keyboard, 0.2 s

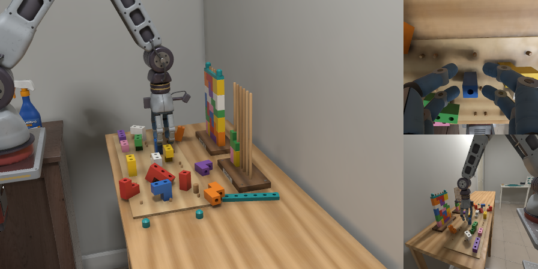R -137 486 1289, 0 100 1, 26 1 -97, 33, tips 18 -25 146, 18 24 146, -18 24 146, -18 -25 146. Camera 1386, -1 35 94, 100 4 0

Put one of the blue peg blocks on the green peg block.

> f2 z2
